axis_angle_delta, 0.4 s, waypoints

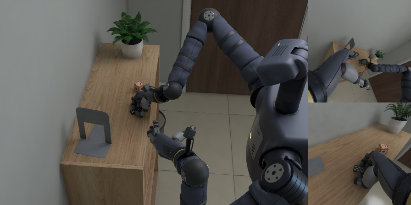R 563 -248 -3, 46 27 -85, 50 -87 0, 11, tips 18 28 107, 18 65 108, 6 44 66, -10 42 59, -22 40 54. L 396 89 262, -19 -95 -23, -98 17 11, 96, tips 15 12 123, 21 -106 124, 4 -106 125, -13 -107 122, -28 -104 102. Camera 376 990 1150, 6 -75 -66, -100 -9 0

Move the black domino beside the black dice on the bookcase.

right position: 0.0 -0.3 2.3; rotation: 0.33 -0.94 0.02 0.3; gripper: 2.8; thumb: -0.3 -1.1 0.0; index: -0.2 1.3 0.0; middle: 0.0 0.0 0.5; ring: 0.0 -0.1 0.4; little: 0.1 -0.1 0.3
left position: 0.0 0.0 0.0
